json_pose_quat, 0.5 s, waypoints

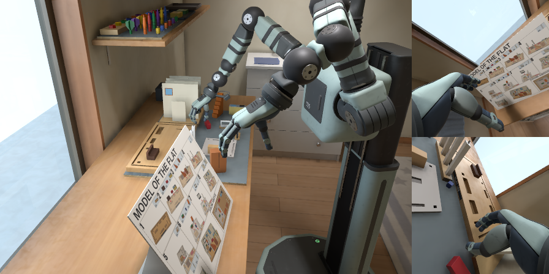R 462 -409 828, 2 -3 -100, 95 30 1, 34, tips 13 16 105, 20 63 105, 5 63 105, -9 34 56. L 433 356 1105, 0 0 -100, -100 0 0, 81, tips 13 10 103, 18 -89 104, 3 -89 105, -11 -90 102. Base. Camera 588 978 1458, -10 -88 -46, -99 11 -1
{"right": {"position": [0.462, -0.409, 0.828], "rotation": [0.018, 0.593, 0.805, -0.006], "gripper": 0.034, "thumb": [0.013, 0.016, 0.105], "index": [0.020, 0.063, 0.105], "middle": [0.005, 0.063, 0.105], "ring": [-0.009, 0.034, 0.056]}, "left": {"position": [0.433, 0.356, 1.105], "rotation": [0.001, 0.707, -0.707, -0.001], "gripper": 0.081, "thumb": [0.013, 0.010, 0.103], "index": [0.018, -0.089, 0.104], "middle": [0.003, -0.089, 0.105], "ring": [-0.011, -0.090, 0.102]}, "base": [0.000, 0.000, 0.000]}

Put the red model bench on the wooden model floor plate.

{"right": {"position": [0.423, -0.452, 0.812], "rotation": [-0.002, 0.661, 0.750, 0.002]}, "left": {"rotation": [0.000, 0.707, -0.707, -0.001]}}
